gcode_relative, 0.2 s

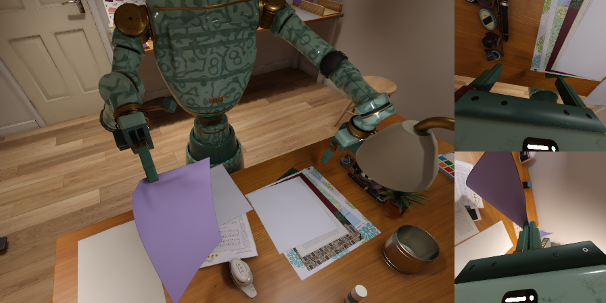R 625 -252 325, 83 13 -54, 53 7 84, 2. L 543 315 134, -20 -2 -98, 10 -99 0, 110. Base. Camera 976 -188 695, -70 19 -69, 29 96 -3

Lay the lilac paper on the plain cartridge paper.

T1 G91 G1 X22.8 Y-41.5 Z-4.1 A0.0 B0.0 C0.0 S0.0
